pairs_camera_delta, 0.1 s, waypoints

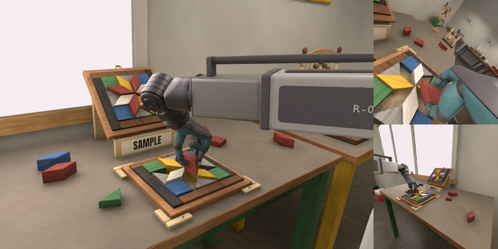R 13 91 768, -3 94 34, 80 -18 57, 34, tips 15 20 121, 23 69 123, 6 69 123, -8 29 64, -17 31 56. Base. Camera 1281, 5 -94 -34

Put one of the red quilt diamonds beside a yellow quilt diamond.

position x=+0 y=+11 z=+2 rotation rx=+5.9 ry=-0.9 rz=+8.0 grip=-15 thumb thumb_x=+0 thumb_y=+14 thumb_z=-4 index index_x=-1 index_y=-5 index_z=-1 middle middle_x=-1 middle_y=-8 middle_z=-2 ring ring_x=+0 ring_y=-1 ring_z=-1 little little_x=+0 little_y=+0 little_z=+1 | base forward=+0 left=+0 turn_left=+0.0
